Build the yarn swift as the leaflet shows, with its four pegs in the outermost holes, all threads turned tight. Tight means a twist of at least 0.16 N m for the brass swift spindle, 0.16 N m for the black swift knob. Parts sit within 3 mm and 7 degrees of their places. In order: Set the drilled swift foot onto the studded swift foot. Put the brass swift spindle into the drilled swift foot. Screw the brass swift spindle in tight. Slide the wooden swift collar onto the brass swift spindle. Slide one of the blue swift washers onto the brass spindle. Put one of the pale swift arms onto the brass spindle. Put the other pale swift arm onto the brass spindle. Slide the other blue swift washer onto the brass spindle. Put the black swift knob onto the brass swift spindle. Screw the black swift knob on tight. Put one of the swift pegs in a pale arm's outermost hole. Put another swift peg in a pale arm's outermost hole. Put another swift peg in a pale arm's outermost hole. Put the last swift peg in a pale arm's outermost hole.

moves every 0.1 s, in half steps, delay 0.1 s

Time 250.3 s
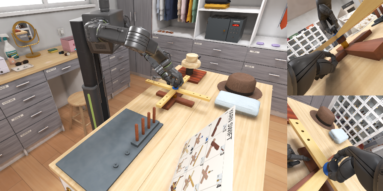C533 R550633479500600500594500466029t510519604i521560606m506560605r492534551l482533546e493550430 L552662506521586454443549566000t528434579i524408602m504467554r492468549l482468546e497614605

R497498501500568500500t507525492i497486496m499487495r500500498e537504546
R497498501498556499500t510525492r500501498l500501498e532490545
R497498501498534499500t512525492
Rt513525492l500501499
hold
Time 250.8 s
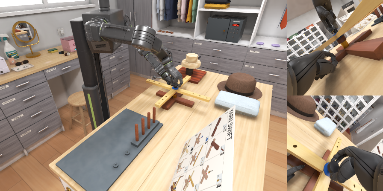C533 R550633479500600500575500434027t506519603i521558605m505560605r492534548l482534544e499551438 L552662506521586454443549566000t528434579i525408602m504467554r492468549l482468546e497613605

Rt514525492r499501499
Li497513504
Rt508513498i498494499m500493498
R498496499t499500500i500499500m500499500r501499501e502488504
R498488499t499499500i500501500m500501500e504474508 L495504504
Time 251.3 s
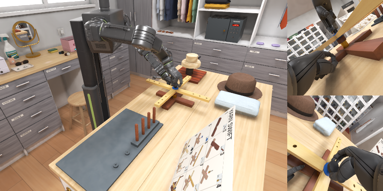C533 R550633479500600500574500433028t507519604i521559605m506560605r491535547l482535543e500551438 L552662506521586454443549566000t528434579i524407602m504467554r492468549l482468546e497613605

R498474499t500499500i500501500m500502500e503464507 L491494506
R493456493t500498500i500502500m500502500e496450499 L486486515i498514503
R484444480499500497500t500498500i500503500m500503500e485436490 L481478528503498502500i498513503
R468440458498500492500t502493500i499507500m500507500r499500502l500499502e464440464 L473470545i499511502
R449446428498502482500t504494500m500505500l500498503e439454436 L468462560502496501500i500501500
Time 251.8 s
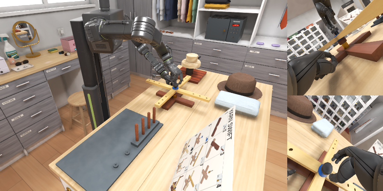C533 R548625477501600500574499432035t506516604i521562606m506564605r493534548l482535543e499542438 L550659509521587456442547566000t528434579i522419605m504467554r492468549l482468546e497613608

R433456406494502477500t505496501r499500504l500498505e417474415 L462458568502496501500i501493498
R425468391494502477500l500500503 L462456573502496501500i502489498
R423478387492502483500t503500501l500500502 L461456575i502490497
R424486386491502492500t502500500r500500502l501500501 L462456576501496503500
R425492388l501499502e359536417 L462456576
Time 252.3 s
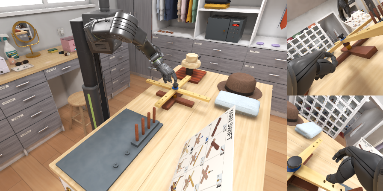C533 R535617455516599496572485432044t512511605i520567606m506568605r491534552l482533548e481536421 L542650524521588457440546565000t528434579i524410603m504467554r492468549l482468546e491608624

R427496390493502503500r500500502l500500501e341562425 L461458577502496501500i500498500
R425498388493504503500l500500501e324580437 L461458577502498501500i500499500
R424500386493504503500r500500501l500500501e319578458 L462456576502496501500
R424502386492504502500r500500501 L462456576
R426502387492502502500e337554501 L462458576502496501500
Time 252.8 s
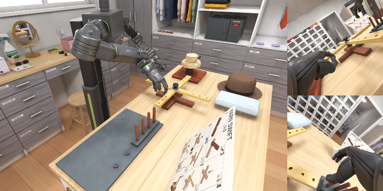C533 R519616431515599491571483431044t513511605i520567606m506568605r492534555l482533550e445548405 L534641540521589459437545564000t528434579i524408602m504467554r492468549l482468546e484598640

R424504386493502503500e350536514 L466462571
R424506386495502504500e366518525 L470468560
R425508381498504506500e384512531 L478478541
R427510382503502509500e404508533 L488488521
R430516387510502511500 L496496507500498500500
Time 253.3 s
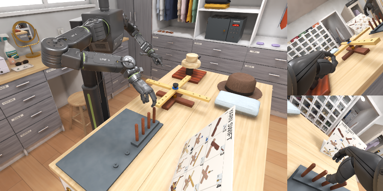C533 R503618406511599488570484431044t513511605i520567606m506568605r492534555l482533550e413556408 L528634553522589460436544563000t528434579i524408602m504467554r492468549l482468546e476585651

R433520394512502510500
R446524412509502508500 L499500502
R460526438507502504500
R477522466
R488512485
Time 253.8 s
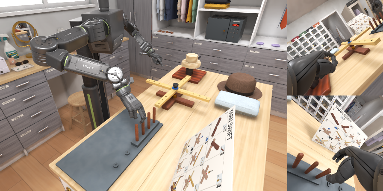C533 R491623386504600495571494429044t513511605i520567606m506568605r492534555l482533550e401556413 L528633553522589460436544563000t528434579i524408602m504467554r492468549l482468546e475584652

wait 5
R498498503
hold
hold
hold
R501516503500498500500t500503500i500497500m500497500
